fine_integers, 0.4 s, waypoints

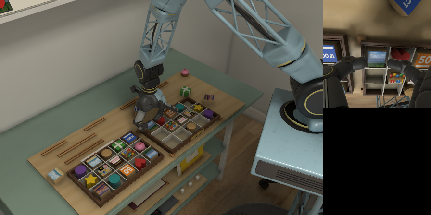R 609 -31 53, -1 -4 -100, -34 -94 4, 41, tips 0 -33 158, 30 124 157, 0 31 160, -30 125 157. Base. Camera 170 917 987, 30 -72 -63, -92 -40 2
60863,-3102,5282,30526,-5400,-49,4055,0,-3277,15784,3034,12442,15730,0,3108,15987,-3034,12497,15674,0,0,0

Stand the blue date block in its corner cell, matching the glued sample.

65698,-7417,7618,30999,790,-17,4442,0,-3475,15784,3034,12411,15800,0,3256,15987,-3034,12501,15708,17,-2,1
